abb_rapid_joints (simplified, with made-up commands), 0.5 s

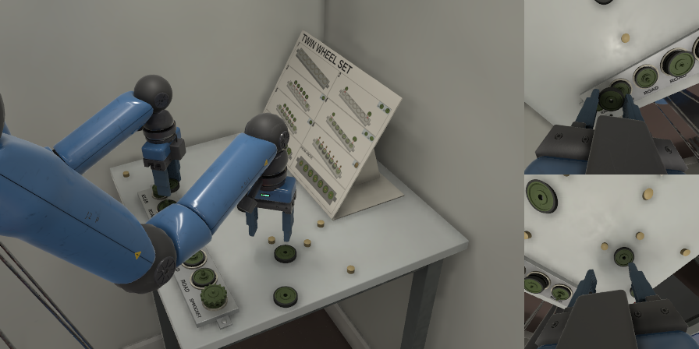R joints -26 23 80 0 -103 -19, 522 0 866, -1 0 -100, 71 -71 0, 60. L joints 6 -3 114 0 -111 -52, 408 251 871, 0 0 -100, -72 -69 0, 45. Torso joints 711. Base. Camera 131 -711 1596, 38 71 -59, 87 -49 -4
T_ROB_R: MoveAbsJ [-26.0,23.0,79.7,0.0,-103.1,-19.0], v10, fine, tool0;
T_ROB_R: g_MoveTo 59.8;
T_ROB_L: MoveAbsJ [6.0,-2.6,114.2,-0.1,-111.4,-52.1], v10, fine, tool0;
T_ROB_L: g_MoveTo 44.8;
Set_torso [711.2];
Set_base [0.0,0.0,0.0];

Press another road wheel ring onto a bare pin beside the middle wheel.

T_ROB_R: MoveAbsJ [-23.1,24.9,73.6,-0.2,-98.7,-21.9], v80, fine, tool0;
T_ROB_L: MoveAbsJ [4.1,-5.7,115.0,-0.1,-109.0,-58.9], v50, fine, tool0;
T_ROB_L: g_MoveTo 34.8;
